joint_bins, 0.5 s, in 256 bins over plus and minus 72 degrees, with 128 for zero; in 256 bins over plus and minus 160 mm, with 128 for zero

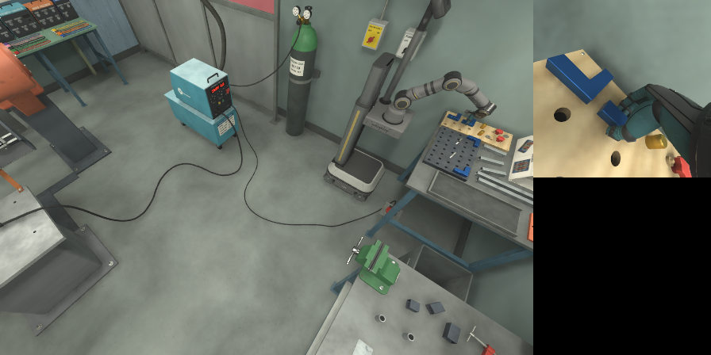R joints -14 38 6 84 41 53 -96, 495 250 214, 0 0 -100, 1 100 0, 27, tips 13 17 105, 18 57 106, 3 57 106. Torso joints 492. Base. Camera 150 -1578 1325, -36 43 -83, 78 62 -2

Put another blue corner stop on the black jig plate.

128 128 128 128 128 128 128 12 131 154 117 127 110 121 129 118 124 128 128 128 128
